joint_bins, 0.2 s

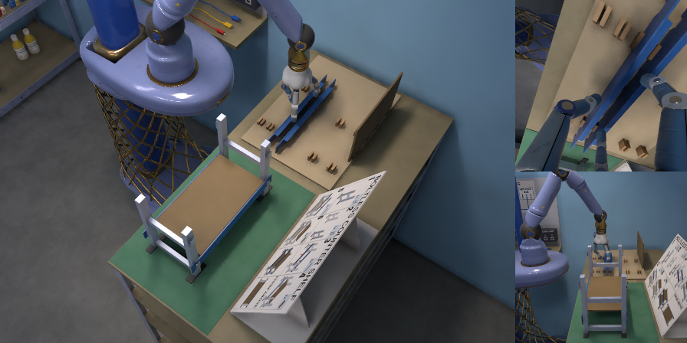R joints -13 26 12 121 -10 33 32, 419 153 65, 1 0 -100, 100 1 1, 83, tips 0 -8 147, 62 35 147, -61 36 147. Torso joints 579. Base. Camera 938 -775 1259, -32 45 -83, 81 59 1

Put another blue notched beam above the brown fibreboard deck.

128 134 128 129 128 121 128 150 128 128 128 128 128 128 128 128 128 128 128 128 128
